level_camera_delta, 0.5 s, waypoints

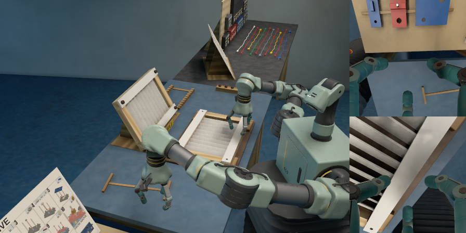R 310 966 1569, -4 100 0, 94 3 -35, 61, tips 0 -39 147, 33 19 147, -33 19 147. L -59 855 953, 0 100 0, -99 0 -12, 68, tips 0 42 147, 37 -21 146, -36 -21 146. Base. Camera 1886, 0 50 87, 100 0 0

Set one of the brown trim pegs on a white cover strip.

R500498498500500500499t500500500i500500500m500500500 L499501497500500500500t500499500i500500500m500500500 B486480508
